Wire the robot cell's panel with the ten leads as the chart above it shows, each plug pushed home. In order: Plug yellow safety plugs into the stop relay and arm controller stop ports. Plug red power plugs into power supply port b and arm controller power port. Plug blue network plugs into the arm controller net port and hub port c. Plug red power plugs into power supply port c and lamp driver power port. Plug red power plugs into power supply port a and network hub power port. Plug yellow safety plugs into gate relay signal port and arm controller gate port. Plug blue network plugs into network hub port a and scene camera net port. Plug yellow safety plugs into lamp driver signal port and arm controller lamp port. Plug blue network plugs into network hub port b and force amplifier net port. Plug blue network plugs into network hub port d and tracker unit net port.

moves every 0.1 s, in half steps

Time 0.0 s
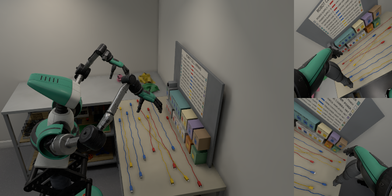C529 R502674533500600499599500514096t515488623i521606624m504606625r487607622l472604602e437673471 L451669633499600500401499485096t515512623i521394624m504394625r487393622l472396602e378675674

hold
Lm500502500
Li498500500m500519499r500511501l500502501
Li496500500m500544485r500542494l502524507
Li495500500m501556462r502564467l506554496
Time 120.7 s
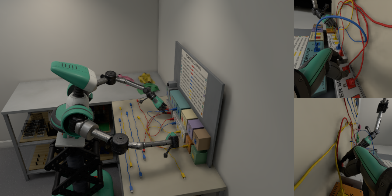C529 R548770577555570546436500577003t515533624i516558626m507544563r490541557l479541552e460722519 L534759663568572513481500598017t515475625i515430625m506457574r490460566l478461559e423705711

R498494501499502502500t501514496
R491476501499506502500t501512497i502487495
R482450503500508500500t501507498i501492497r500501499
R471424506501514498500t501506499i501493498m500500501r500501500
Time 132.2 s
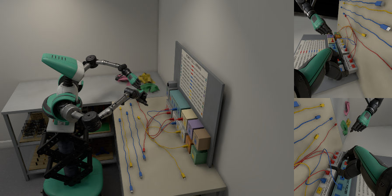C529 R497721632567573511483501598018t515524624i515570626m506544574r490540566l479539559e419698539 L483724700568572513480500598017t515475625i515430625m506457574r490460566l478461559e376688760

R501500496500502500500
R500498494500504500500 L499500502500498500500
R496498484500512500500 L498504506500492500500
R496498474500520500500 L497506510500486500500
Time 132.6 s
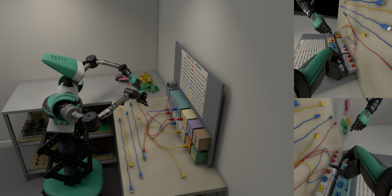C529 R497721631567573509486501599018t515524624i515570626m506544574r490540566l479539559e418698538 L484725700567572515478500598017t515475625i515430625m506457574r490460566l478461559e376687760

R497498461500528500500 L495508511500482500500
R497496455500534500500 L496510513500480500500
R496496451498538499500 L495512515500478500500
R496498451498540499500 L497512516501476498500
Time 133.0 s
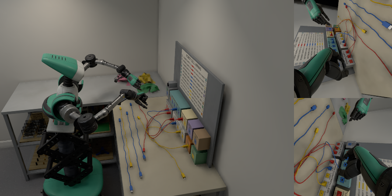C529 R497721621568573493510501600018t515524624i515570626m506544574r490540566l479539559e414697534 L483727703565572524465500594017t515475625i515430625m506457574r490460566l478461559e374686761

R498500451498538499500 L495512515501476498500
R499500449501538498500 L496512513500476500500e497486497
R499500449501538498500 L498512514500476500500
R497500449501540498500 L498514514500476500500
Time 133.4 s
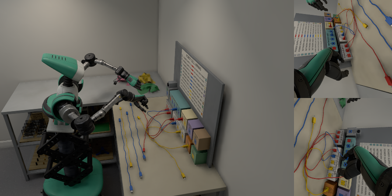C529 R496721610564573474537501593018t515524624i515570626m506544574r490540566l479539559e410698531 L482730707560572535449500586017t515475625i515430625m506457574r490460566l478461559e374683760

R498502451498540499500 L497516516500476500500
R498504451498538499500 L497514516500478500500
R500506452498538499500e497494497 L496514513502478501500
R499506449498538499500 L496516511502476501500
